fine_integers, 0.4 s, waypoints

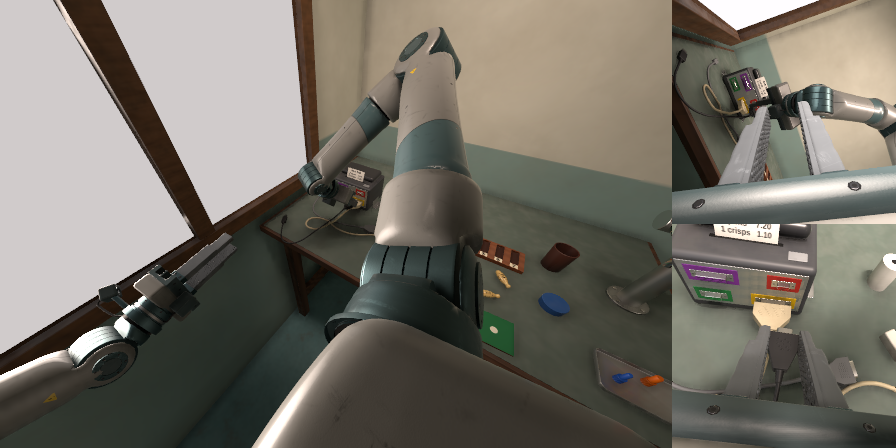R 355 -698 98, -12 -70 -71, -99 16 1, 31. L 476 -274 209, -3 -100 6, -17 6 98, 32. Camera 93 -77 593, 34 -66 -67, -89 -46 0
35503,-69759,9807,15960,-18695,6552,3083,47602,-27440,20902,15035,-1531,1201,3184

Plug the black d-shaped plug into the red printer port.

35743,-71209,9378,16233,-18518,6710,45,47599,-27390,20918,15016,-1533,1200,3184
